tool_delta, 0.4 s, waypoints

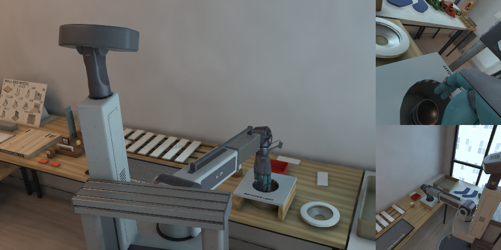R 293 1093 1631, 1 100 7, -9 7 -99, 58, tips 15 11 122, 24 84 123, 6 84 123, -9 31 78, -18 32 71. Base. Camera 1196, -3 43 90, 100 6 0

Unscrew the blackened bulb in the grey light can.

R500503535500501521499t500500500i500501500m500501500r500500499l500500500 B501500500
